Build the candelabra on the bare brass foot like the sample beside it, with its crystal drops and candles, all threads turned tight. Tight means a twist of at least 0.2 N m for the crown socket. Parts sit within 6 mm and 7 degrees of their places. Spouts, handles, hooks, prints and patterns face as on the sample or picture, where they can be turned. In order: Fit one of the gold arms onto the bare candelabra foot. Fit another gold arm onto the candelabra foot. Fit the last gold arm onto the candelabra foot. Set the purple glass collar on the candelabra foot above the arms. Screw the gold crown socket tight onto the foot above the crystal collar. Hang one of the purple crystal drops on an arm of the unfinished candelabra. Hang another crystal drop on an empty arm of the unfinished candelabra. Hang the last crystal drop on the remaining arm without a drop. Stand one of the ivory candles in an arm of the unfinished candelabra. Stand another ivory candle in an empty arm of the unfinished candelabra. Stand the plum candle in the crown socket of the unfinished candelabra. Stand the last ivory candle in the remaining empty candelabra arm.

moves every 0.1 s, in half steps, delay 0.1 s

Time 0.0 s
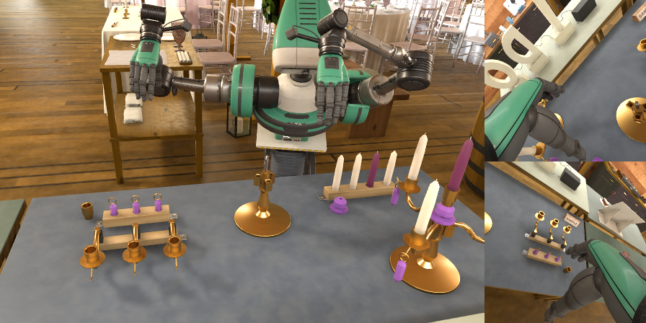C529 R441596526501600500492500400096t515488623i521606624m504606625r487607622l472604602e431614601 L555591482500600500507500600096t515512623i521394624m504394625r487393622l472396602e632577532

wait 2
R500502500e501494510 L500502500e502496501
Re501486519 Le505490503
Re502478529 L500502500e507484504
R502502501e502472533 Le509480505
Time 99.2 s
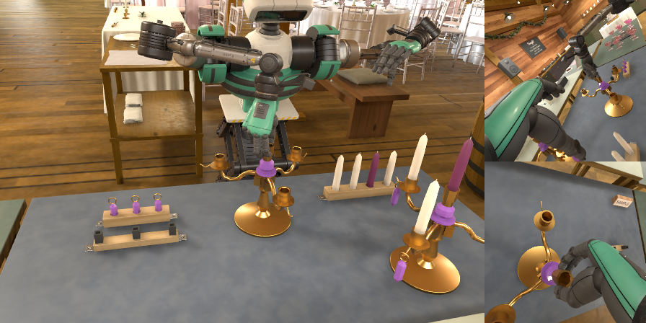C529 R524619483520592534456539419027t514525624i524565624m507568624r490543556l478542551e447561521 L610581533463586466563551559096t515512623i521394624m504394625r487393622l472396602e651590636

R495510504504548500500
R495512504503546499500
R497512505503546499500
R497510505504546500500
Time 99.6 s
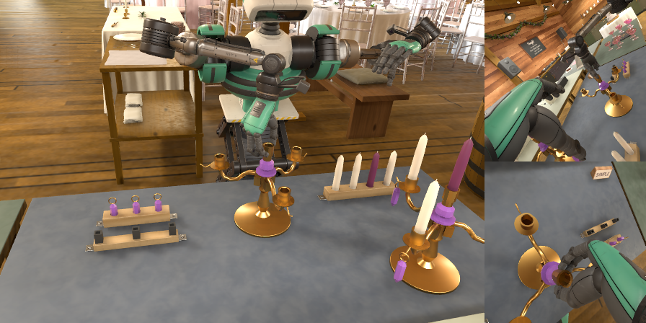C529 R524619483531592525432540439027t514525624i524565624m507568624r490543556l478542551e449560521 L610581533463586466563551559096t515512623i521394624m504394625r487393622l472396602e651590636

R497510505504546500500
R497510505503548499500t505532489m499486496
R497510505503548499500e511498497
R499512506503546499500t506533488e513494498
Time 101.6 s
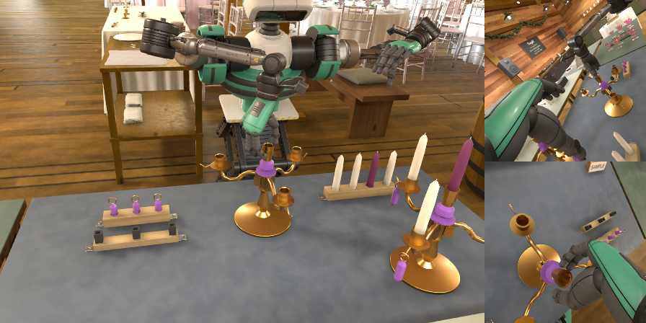C529 R524619483529591529436541435039t514519624i524572625m506574625r490540558l478540553e449560521 L610581533463586466563550559096t515512623i521394624m504394625r487393622l472396602e651590636

R508498498500394500500r500500503l501499504
R507500499498394499500r500500502l500500502
R506502501499396497500r500500502l500500502e489518499
R506500501501396498500r500500502
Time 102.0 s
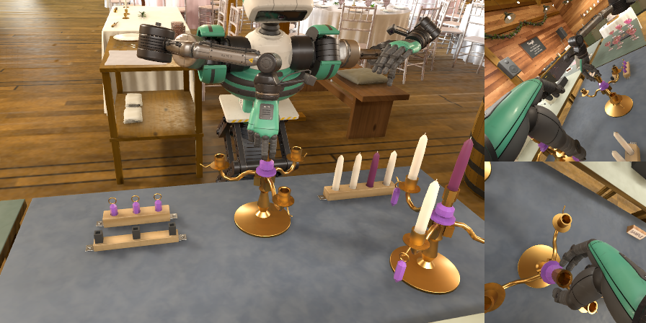C529 R525618483500591541499541409039t515520624i524574625m506573625r490540563l478540557e446563521 L610581533463586466563551559096t515512623i521394624m504394625r487393622l472396602e651590636

R506498501500394500500r500500502
R507500504498394499500r500500502l500500501e501512494
R506500506498394499500
R503498506500402500500
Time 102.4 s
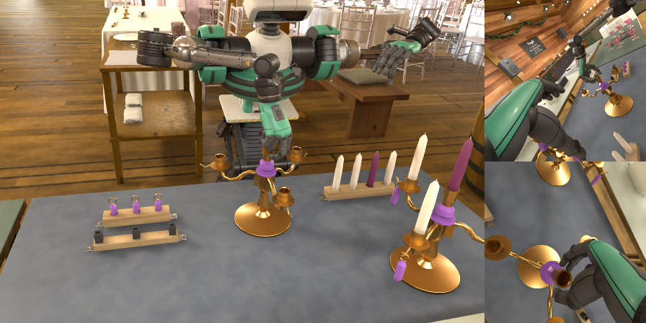C529 R525619483472591529563540434039t515520624i524574625m506573625r490540565l478540558e446566520 L610581533463586466563550559096t515512623i521394624m504394625r487393622l472396602e651590636

R500500504500438500500l501499501
R499500502501476498500
hold
hold
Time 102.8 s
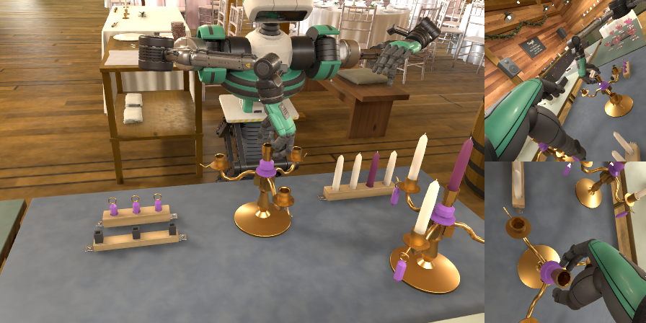C529 R525618483463591517583540462039t515520624i524574625m506573625r490540566l479539560e447569519 L610581533463586466563551559096t515512623i521394624m504394625r487393622l472396602e651590636

R500500500t500503500i500498500m500498500
Rt500505500i500496500m500496500
hold
Rt500504500i500496500m500496500
Rt500499500i500496500m500496500
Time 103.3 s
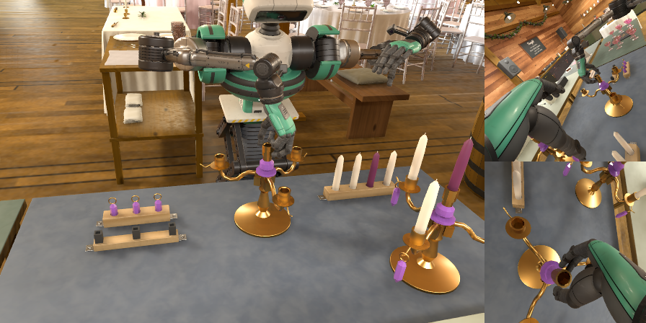C529 R525619483463592517583540462031t515523624i524569625m506569625r490540566l479539560e447569519 L610581533463586466563551559096t515512623i521394624m504394625r487393622l472396602e651590636

Ri500496500m500501500
Rt500501500i499501500m500499500
R500502500499504502500t501510498i499499499m500497499r500500499l500500499
R498502499499524502500t501516497i499495499m500493498r500500497l500500497
R498502499500540500500m500494498l501500497e495490504
R499502497500532500500m500494498r500500497
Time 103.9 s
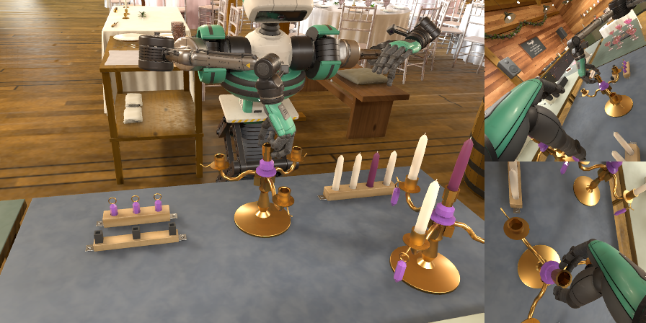C529 R525619483464591519580541456029t514524624i524568625m506568625r490540565l479539558e447568519 L610581533463586466563551559096t515512623i521394624m504394625r487393622l472396602e651590636

Rt504515497i499494499m499493498r500500497l501501497
Rt505517495i499494498m499492497
Rt506519495i499493498m499491497r500500497l500500498
Rr500500497l500500498
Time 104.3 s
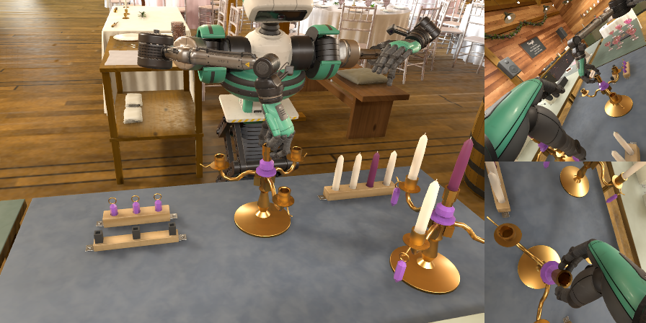C529 R525619483468592524573540445028t512524624i524566625m506568625r491540561l479540555e446567520 L610581533463586466563551559096t515512623i521394624m504394625r487393622l472396602e651590636

R500502500500504500500t507523494i498492498m500490497
R498504499502520501500t508530490i497489497m500486495r499501498l500501498
R498508499501536503500t508531489i497488496
R497510498501542503500t508532489i498487496m499485494l500501499
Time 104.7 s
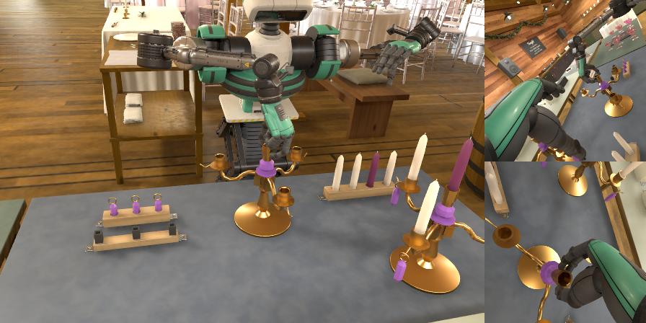C529 R525619483470592526570540441027t512525624i524566625m506568625r490540558l479540553e446567520 L610581533463586466563551559096t515512623i521394624m504394625r487393622l472396602e651590636

R497510498501544503500r500501499l500501499
R497510498501546503500t510532489e499492502
R495510497501546503500t511533488r500501499l500501499e500488504
R494510499502546501500
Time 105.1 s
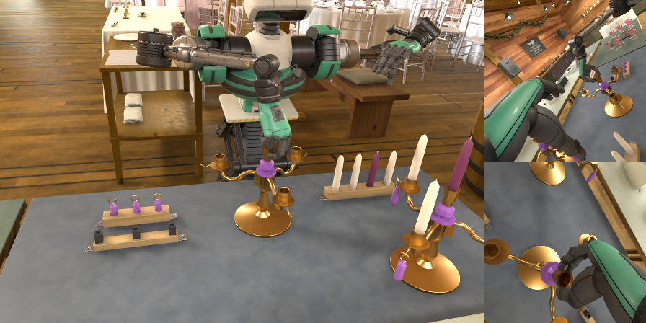C529 R525619483479592533549540422026t510525624i524564624m506567624r490541557l478541551e445566520 L610581534463586466563551559096t515512623i521394624m504394625r487393622l472396602e651590636

R494510499503544504500t514533488r500502499
R494510499503534504500
R496510500503524504500
R497510501503518504500t517533488i497489497
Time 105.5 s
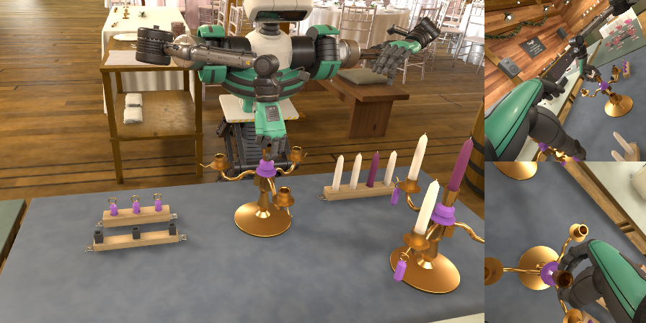C529 R525619483490592538526539412026t508525624i525564624m506567624r490543556l478542551e445565521 L610581533463586466563551559096t515512623i521394624m504394625r487393622l472396602e651590636

R501500498500496500500
Rt519533488
hold
R501502498
